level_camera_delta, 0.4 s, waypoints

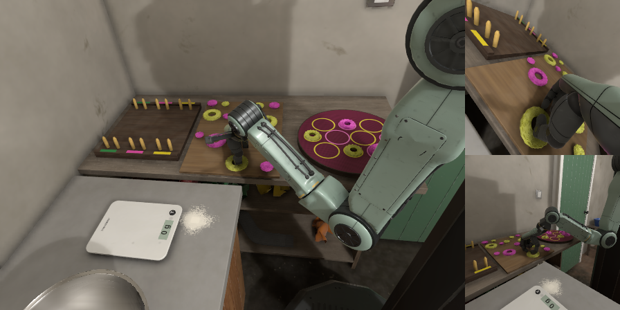R -41 627 710, 0 100 0, -16 0 99, 6, tips 22 37 129, 24 72 131, 8 52 89, -14 49 79. Base. Camera 642, -5 66 75, 100 8 0

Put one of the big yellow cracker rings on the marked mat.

R500500500500500500494t501506497i501494497m500500494r500500496 B500500500
